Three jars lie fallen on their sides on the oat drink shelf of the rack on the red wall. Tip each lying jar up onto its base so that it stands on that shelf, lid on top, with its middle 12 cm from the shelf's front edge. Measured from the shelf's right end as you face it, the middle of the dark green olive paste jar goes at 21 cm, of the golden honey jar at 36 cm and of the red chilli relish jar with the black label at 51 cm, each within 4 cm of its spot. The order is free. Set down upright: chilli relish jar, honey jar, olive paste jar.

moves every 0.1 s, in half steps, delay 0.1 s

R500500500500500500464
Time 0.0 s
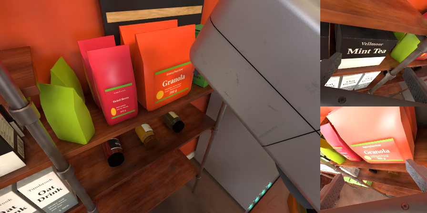C540 R538545341416548526544531584110e631562360 L421552267491544589597483518110e447591190

R491512495498494499500
R479532488494482498500
R470550480491474498500
R466560475488468498500
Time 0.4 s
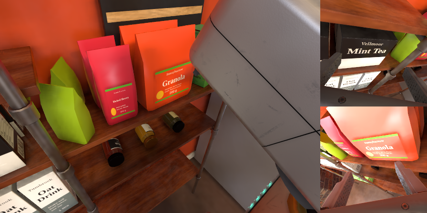C540 R535550340415550518537533587074e631564360 L420552267491544589597483518110e447591190

R467564470487466500500
R472564471486466501500
R476564472486468504500
R479564472484468507500
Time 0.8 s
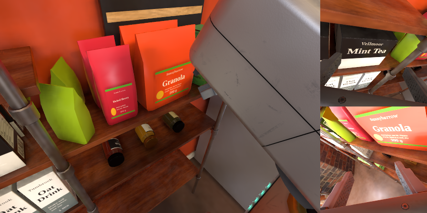C540 R528563334414550492515541590074e632574360 L421552267491544589597483518110e447591190

R482564472483470512500
R484562476483472514500
R485560480485478518500
R487556487485484524500
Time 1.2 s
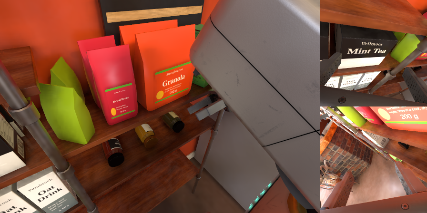C540 R524578328414537466490554584074e637587355 L420552267491544589597483518110e447591190

R489554494487492525500
R489550504490500525500
R490548512494508523500
R492548519497514523500
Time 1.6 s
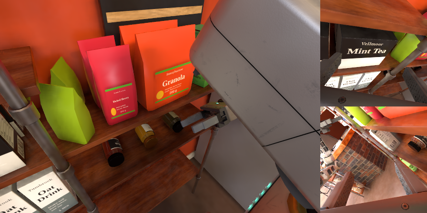C540 R522589328409517462478557579074e642596348 L420552267491544589597483518110e447591190

R495550525501520521500
R497550532506524518500
R498550534509528515500
R499550538511532512500
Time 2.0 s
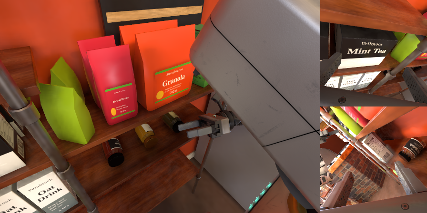C540 R521600334402505479484552584074e646603341 L421552267491544589597483518110e447591190

R501550540512534507500
R504548539513534503500
R507544539513534500500
R510542542513534497500
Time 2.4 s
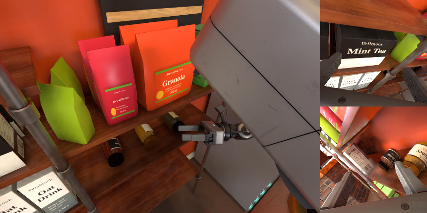C540 R521609341400502501501545590074e648602340 L421552267491544589597483518110e447591190

R511542540514534493500
R513540537515534491500
R515538536515532489500
R514536533513532487500
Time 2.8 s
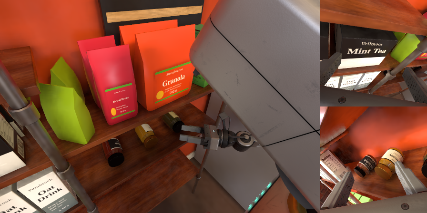C540 R524618350404506528529533590074e647599343 L421552267491544589597483518110e447591190

R516534531511532486500
R518532528513532485500
R520530527511530483500
R519528524510530482500
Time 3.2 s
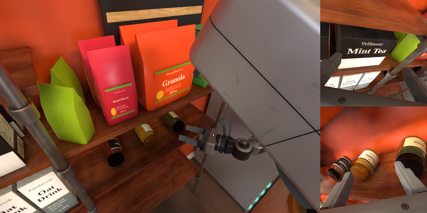C540 R528625357415512550552521583074e644603343 L421552267491544589597483518110e447591190

R519524521507530479500
R520520519504530480500
R520518517504530480500
R521516512501530480500
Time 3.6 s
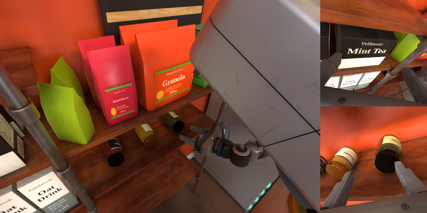C540 R532630361430522568571508570074e639609343 L421552267491544589597483518110e447591190

R518512507498526480500
R515508504497522482500
R509504502496516489500
R504500501
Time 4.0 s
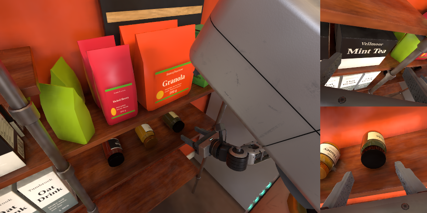C540 R535632362445530578581500558074e635614342 L420552267491544589597483518110e447591190

hold
hold
R497502503500500500497
R485510518500502500497
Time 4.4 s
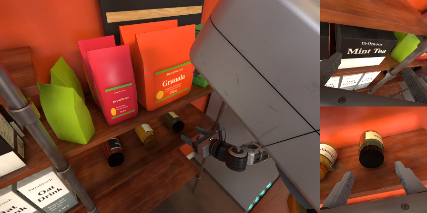C540 R535632362446531578582500557071e633615342 L421552267491544589597483518110e447591190

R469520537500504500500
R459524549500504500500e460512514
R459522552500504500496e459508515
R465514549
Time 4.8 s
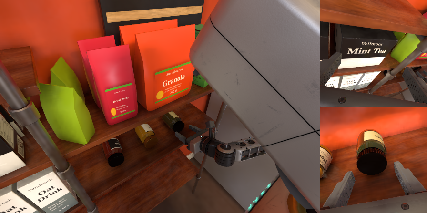C540 R529636370448531580584500554067e628617344 L421552267491544589597483518110e447591190

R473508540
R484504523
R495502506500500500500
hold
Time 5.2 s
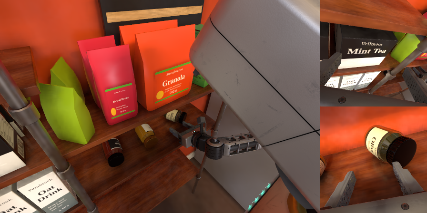C540 R524638377449531580584500554067e623618346 L420552267491544589597483518110e447591190

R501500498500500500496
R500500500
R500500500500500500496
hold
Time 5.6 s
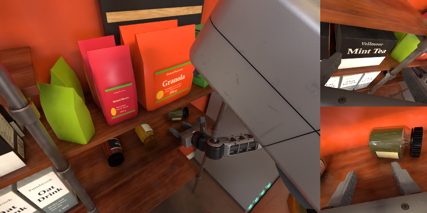C540 R524638377449531580584500554059e623618346 L421552267491544589597483518110e447591190

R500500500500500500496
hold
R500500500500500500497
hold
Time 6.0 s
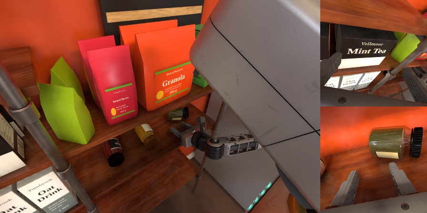C540 R524638377449531580584500554052e623618346 L421552267491544589597483518110e447591190

hold
R512490482500500500526
R525480461
R536474444
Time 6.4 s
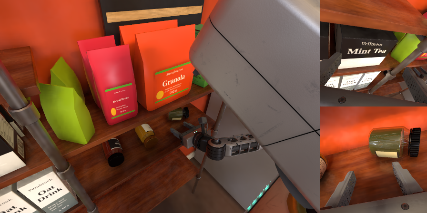C540 R527635373449531580584500554078e625618345 L421552267491544589597483518110e447591190

R538472438
R535478446
R527486458
R516494477
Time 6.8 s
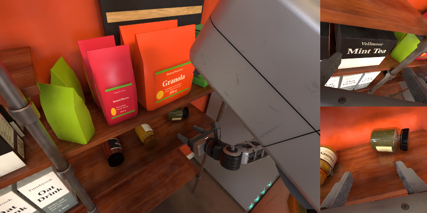C540 R534631362449531580584500554078e629618343 L420552267491544589597483518110e447591190

R506498492
hold
hold
R496504527500494500526
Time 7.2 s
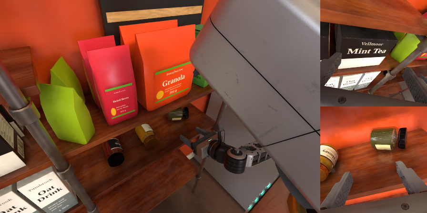C540 R535631361449531580584500554078e630618342 L421552267491544589597483518110e447591190

R490508556500488500527
R490508575500486500500
R493510580500484500503
R499512582500482500500
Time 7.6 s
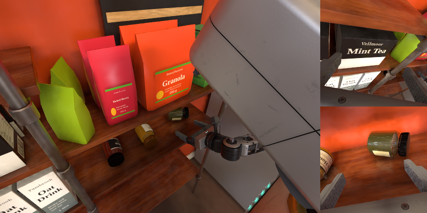C540 R533633375441531575579500562108e636608346 L420552267491544589597483518110e447591190

R505512579500482500500
R508512566500482500500
R508510553500486500500
R506506531500492500500
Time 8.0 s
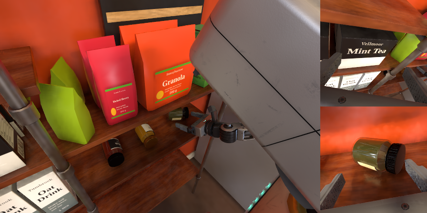C540 R534635389433531567571500571108e641600347 L421552267491544589597483518110e447591190

hold
hold
hold
R498500509500496500500
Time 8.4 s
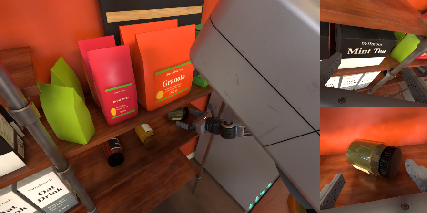C540 R534635391432531566570500572108e641600347 L421552267491544589597483518110e447591190

R498500519500492500500
R496500527500490500500
R490500528500490500500
R482500524
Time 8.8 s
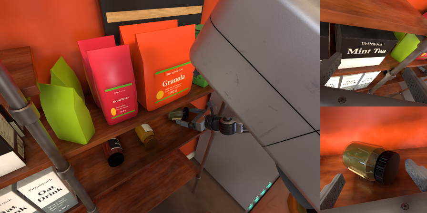C540 R533635395428531562565500576108e641599348 L421552267491544589597483518110e447591190

R476498519500498500500
R477500515
R481500510
R489500504
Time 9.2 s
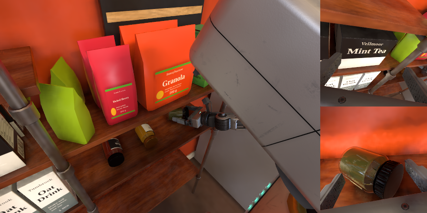C540 R529635399427531561564500577108e638600350 L420552267491544589597483518110e447591190

hold
hold
R500500500500500500496
hold
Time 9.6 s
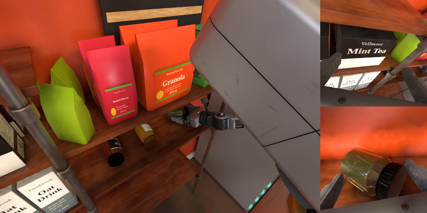C540 R528635399427531561564500577105e636600351 L421552267491544589597483518110e447591190

R500500500500500500496
hold
R500500500500500500496
hold
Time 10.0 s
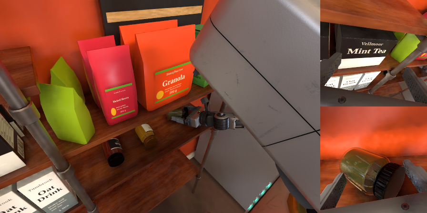C540 R528635399427531561564500577098e636600351 L421552267491544589597483518110e447591190

R500500500500500500496
hold
R499500502500500500496
hold
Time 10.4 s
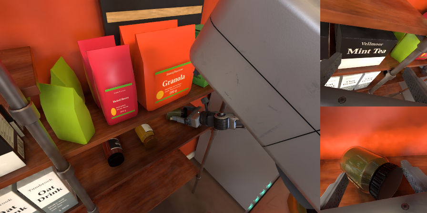C540 R528635399427531561564500577092e636600351 L421552267491544589597483518110e447591190

R499500502500500500496
hold
R499502502500500500496
hold
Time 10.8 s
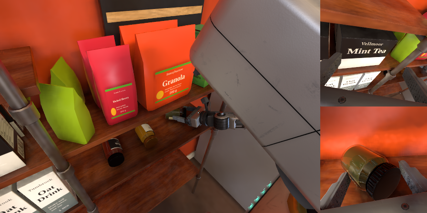C540 R528635399426531560564500577086e636600351 L421552267491544589597483518110e447591190

R500502500500502500496
hold
R500502500500500500496
hold
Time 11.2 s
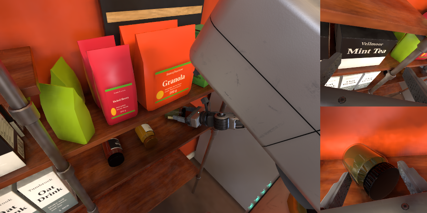C540 R528635399427531561564500577081e637600350 L421552267491544589597483518110e447591190

R499500502500500500496
hold
R499500502501500498496
hold
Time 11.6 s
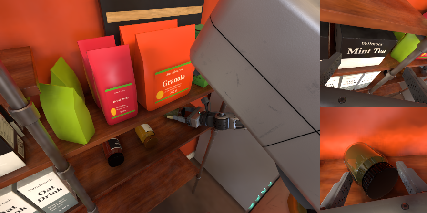C540 R528635399427531561564500577079e637600350 L421552267491544589597483518110e447591190

hold
hold
R499500502500500500496
R498500499500504500500
R499500492500510500506
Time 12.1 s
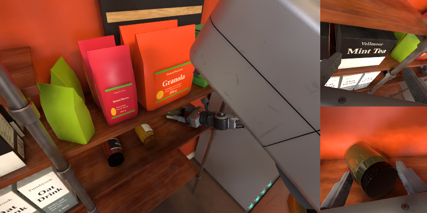C540 R528635399426531560563500577077e636600351 L421552267491544589597483518110e447591190

R497502482500516500500
R496502476500520500506
R493502474499522502506
R495500472499522502506
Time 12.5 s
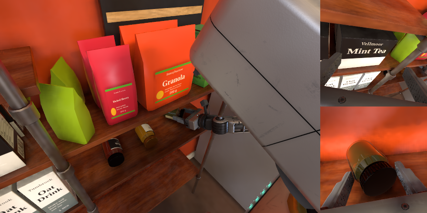C540 R528635396434531568572499570074e634603350 L421552267491544589597483518110e447591190

R493500471499522502506
R495500475500522500506
R495502481498516499506
R496502492498508499506
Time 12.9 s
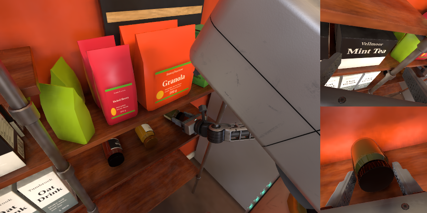C540 R527635390447531579583500555065e627612349 L421552267491544589597483518110e447591190

R498500499500502500505
hold
hold
R500500500500500500510
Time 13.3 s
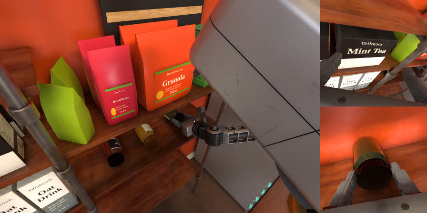C540 R527635390449531580585500553060e626612349 L421552267491544589597483518110e447591190

R500500500500500500508
hold
hold
R499502502500496500500
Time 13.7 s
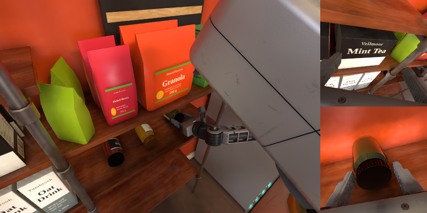C540 R527635390449531580585500553068e626612349 L421552267491544589597483518110e447591190

R497506503500488500500
R496510505500484500500
R496512505500482500500
R496510502500486500500
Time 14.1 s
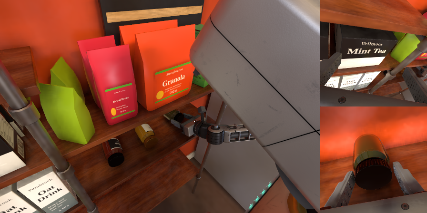C540 R526637390441531575579500562068e629609349 L420552267491544589597483518110e447591190

hold
hold
hold
R502500501500500500496
hold
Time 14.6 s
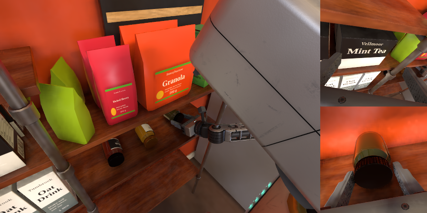C540 R526638390439531573577500564068e630609349 L421552267491544589597483518110e447591190

R500500500500500500496
hold
R500500500500500500496
hold
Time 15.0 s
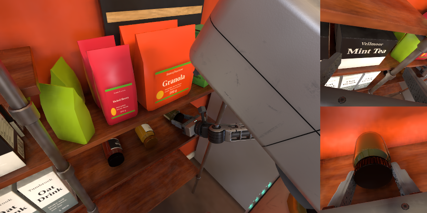C540 R526638391439531573577500564061e630609349 L421552267491544589597483518110e447591190

R500500500500500500496
hold
hold
hold
R500488487502500501500
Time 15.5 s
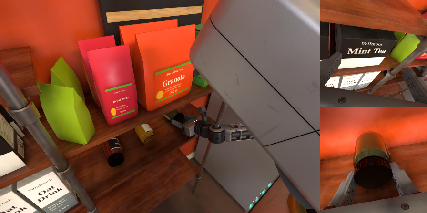C540 R526638391439531573577500564058e630609349 L421552267491544589597483518110e447591190

R502476473503500503500
R501462462506500505500
R500456459509500508500
R501452462510500510500
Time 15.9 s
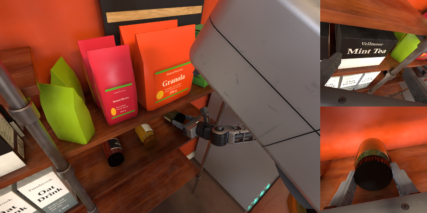C540 R526633385439528574577499564058e631609349 L420552267491544589597483518110e447591190

R501450464510498510500
R501454470509500508500
R501462477509500508500
R499478486
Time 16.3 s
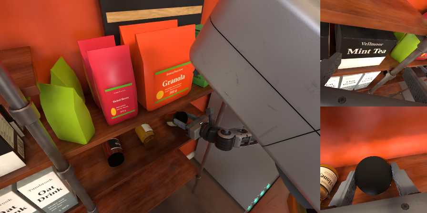C540 R526622377437519576577500564058e632610348 L420552267491544589597483518110e447591190

hold
R500496500
hold
R499496502502500501500
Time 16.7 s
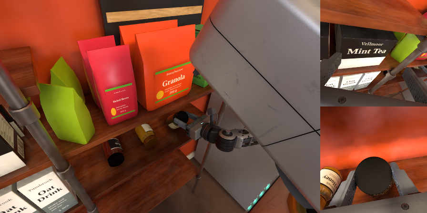C540 R526622377437518575577500564058e632610348 L420552267491544589597483518110e447591190

R492494509505500504500
R483492520506500505500
R476492529508500506500
R470494533509500505500
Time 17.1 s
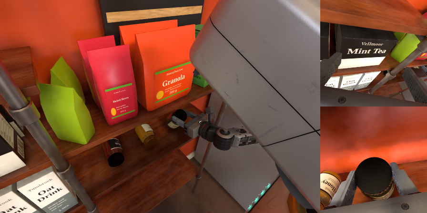C540 R524620379436514576577500564058e631610348 L421552267491544589597483518110e447591190

R470498533508500506500
R473502532506500505500
R477506528505500504500
R481508523
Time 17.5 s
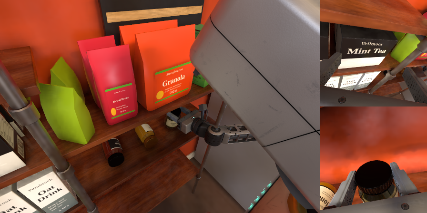C540 R517620387436507577577500564058e624613349 L421552267491544589597483518110e447591190

R487506515502500501500
R492506509500500500518
R496506505
hold
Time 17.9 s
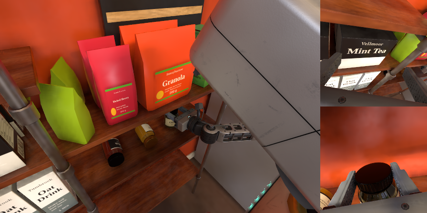C540 R515621390436507577577500564076e622614350 L421552267491544589597483518110e447591190

hold
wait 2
R518498478
R536498457
R548500436498500499500
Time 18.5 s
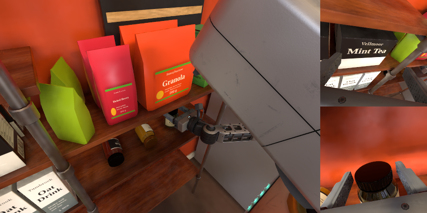C540 R518621387436507577577500564076e626613348 L420552267491544589597483518110e447591190

R547502422498502499500
R524510411495506496500
R494516407491508495500e464546481
R466522409488510493500
